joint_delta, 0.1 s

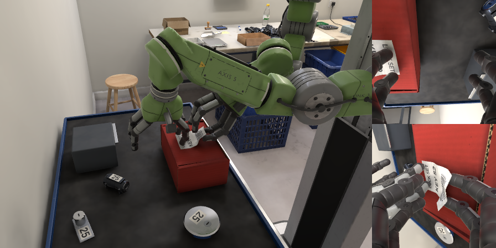R joints -46 -32 55 99 113 108 5, 457 3 116, 71 -3 -70, -70 3 -71, 30, tips 19 -21 147, 18 25 146, -18 21 147, -18 -21 146. L joints -16 8 64 41 63 -132 -111, 569 -1 103, 7 -27 -96, 100 2 7, 105, tips 18 60 147, 18 -61 146, -18 -60 147, -18 60 147. Torso joints 816. Base. Camera 671 582 518, -24 -81 -53, -96 28 2

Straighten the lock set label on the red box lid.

R501501502498499504497498t500500500i500497500m500501500r500500501 L499487492520486519485485i500504502m500500500r500500500 B500500500
